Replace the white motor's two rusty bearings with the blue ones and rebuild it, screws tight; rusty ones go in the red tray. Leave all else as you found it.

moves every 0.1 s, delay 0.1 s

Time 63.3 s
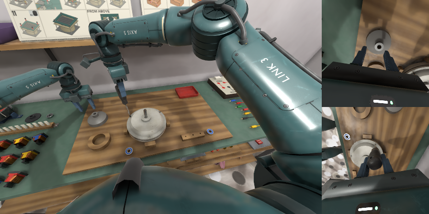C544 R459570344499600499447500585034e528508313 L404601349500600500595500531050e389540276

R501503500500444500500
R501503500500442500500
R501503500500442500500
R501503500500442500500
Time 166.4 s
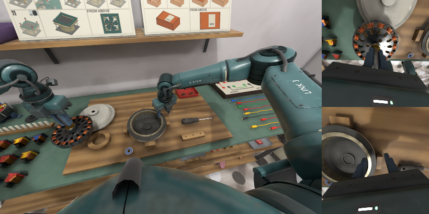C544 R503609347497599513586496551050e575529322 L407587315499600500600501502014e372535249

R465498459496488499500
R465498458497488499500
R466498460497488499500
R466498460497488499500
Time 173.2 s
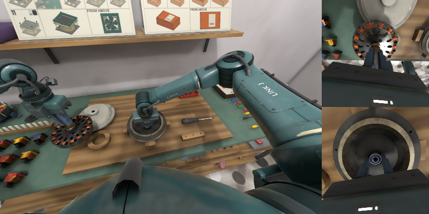C544 R482618337495598521598501521033e554533324 L407587315499600500600501502014e372535249

R501501499488500497500
R501502499485500496500
R500502499488500498500
R500502500493500499500
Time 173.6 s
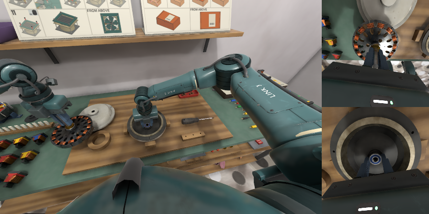C544 R482619336499600506598500521033e553536324 L407587315499600500600501502014e372535249

hold
hold
R500500499500500500512
hold
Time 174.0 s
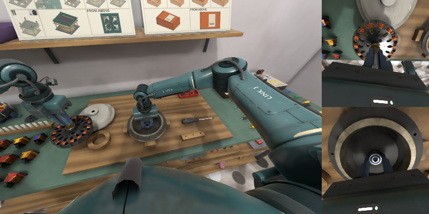C544 R482619337499600500598501521033e552537324 L407587315499600500600501502014e372535249

hold
hold
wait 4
R501499500
R501492500
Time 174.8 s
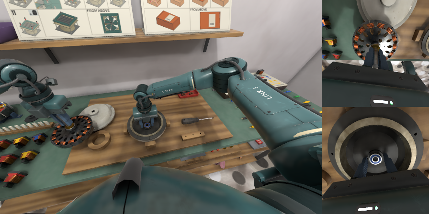C544 R482619336499600499598501521045e552537324 L407587315499600500600501502014e372535249

R501484500500500500509 L501496500
R504474500500503500500 L507496501
R509470501500508500500 L516496504
R518478502500515500500 L530496508
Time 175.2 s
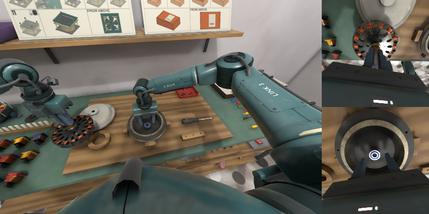C544 R483611337499600499598501518054e554534324 L409587315499600500600501502014e372535250

R526490502500521500500 L541496512
R530497503500525500500e525492498 L548496513
R530499504500525500500e524492497 L549496513
R530500503500525500500 L548497513
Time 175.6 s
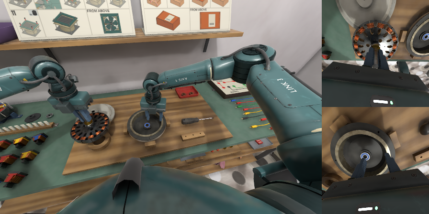C544 R494607338499600500599501486054e564529323 L426587321499600500600501502014e378535261

R531500503500526500500 L549497514
R531500503500526500500 L549496514
R530500502500525500500 L549496514e531496531
R530500503500526500500 L549496514e536494531
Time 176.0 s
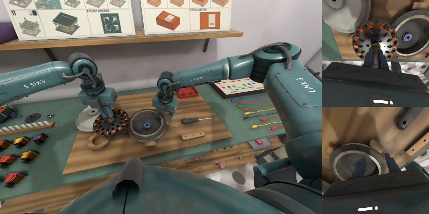C544 R507607339499600500586501450054e575528321 L447587327499600500600501502014e389535276

R531500503500526500500 L549496514e537495528
R532501503499527499500 L549497513
R533500504500528499500 L548496514
R535502503500529500500 L544500512
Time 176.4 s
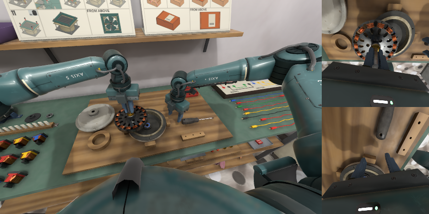C544 R521607341500600499560500420054e587527317 L469587333499600500600501502014e405533289

R534502503500528500500 L537504510
R528501502500523500500 L524515506
R519501502500517500500e512497492 L511524503
R510500501500509500500e505496496 L502524501
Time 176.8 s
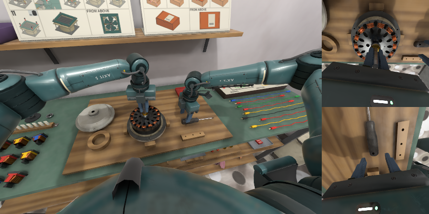C544 R534608343499600500526500403054e597528312 L482592337500600500600500502014e419535295

R503499500500503499500e502500499 L500516500
Re499502501 L500507500
R500500500500500500500
hold
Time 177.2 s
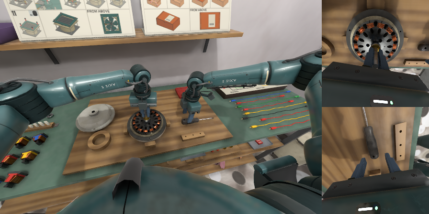C544 R536609343500600499521499402054e599527311 L483600337499600500600501502014e421540295

hold
hold
R500500499
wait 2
R500507501 L499499499
R500515502500501500500 L499501499
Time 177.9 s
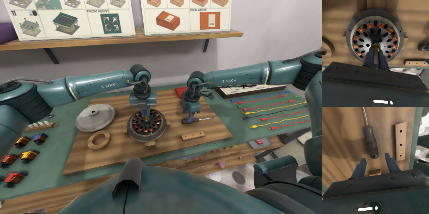C544 R535608343500600500521500402054e599527311 L483600337499600500600501502014e421540295

R500522502 L500504499
R501526502500502500500 L500504500
R501524501 L500503500
R501518500 L500500500
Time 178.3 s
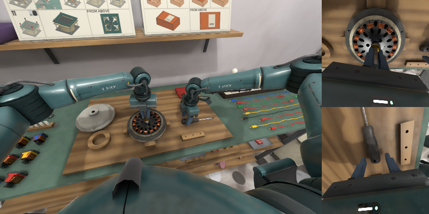C544 R536617344500600499519499402054e597532312 L482602337499600500600501502014e420541295

R500509500
L500497499
hold
R500499499500500500460
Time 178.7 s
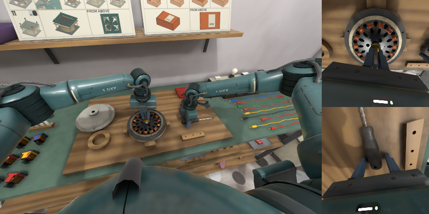C544 R536622344500600499518499402054e596534313 L482603337499600500600501502014e420542295

R500499499500500500460
R500499500500500500460
R500500500500500500460
hold
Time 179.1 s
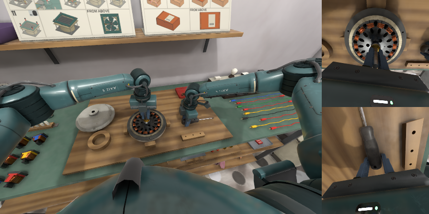C544 R536622344500600499518499402034e596534313 L482603337499600500600501502014e420542295

hold
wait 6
R499491499 L500500500500500500536
R498481499500500503500e507490495
R494469499498500511500e517488488
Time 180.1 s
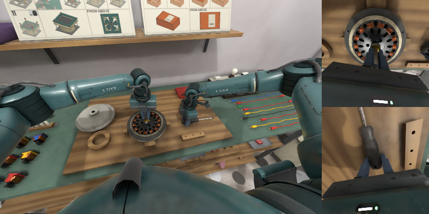C544 R536621344500600499518499402033e597533313 L482603337500600500600500502019e420542295

R489460497495500521500
R489454497494499527500
R492453497494499530500 L500499499
R497455498494500532500 L500492499
